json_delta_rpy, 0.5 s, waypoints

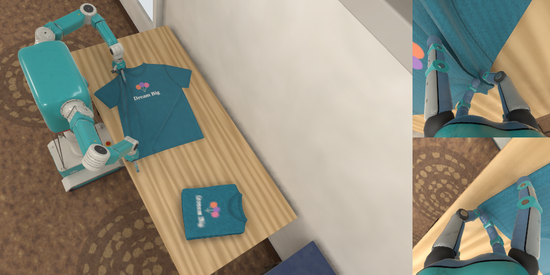R 217 -479 24, 0 0 -100, 100 0 0, 0, tips 0 -5 122, 78 0 120, 0 4 122, -78 0 121. L 401 122 49, 0 -1 -100, -100 0 0, 2, tips 0 6 123, 84 0 118, 0 -10 122, -75 0 121. Base. Camera 9 -1159 1691, 36 32 -88, 85 -50 16

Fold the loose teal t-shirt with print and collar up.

{"right": {"position": {"x": 25.6, "y": 1.7, "z": 15.9}, "rotation": {"roll": 0.0, "pitch": 0.1, "yaw": -0.1}, "grip": 0.48, "thumb": {"thumb_x": 0.0, "thumb_y": -31.5, "thumb_z": 0.5}, "index": {"index_x": 15.6, "index_y": 0.0, "index_z": -10.4}, "middle": {"middle_x": 0.0, "middle_y": 33.0, "middle_z": 1.0}, "ring": {"ring_x": -18.4, "ring_y": 0.0, "ring_z": -12.1}}, "left": {"position": {"x": -0.1, "y": 0.3, "z": -0.5}, "grip": 0.00, "thumb": {"thumb_x": 0.0, "thumb_y": -16.5, "thumb_z": -10.3}, "index": {"index_x": 1.0, "index_y": 0.0, "index_z": -0.4}, "middle": {"middle_x": 0.0, "middle_y": 24.0, "middle_z": -15.6}, "ring": {"ring_x": 0.4, "ring_y": 0.0, "ring_z": 0.2}}, "base": {"forward": -0.1, "left": 0.0, "turn_left": 0.0}}
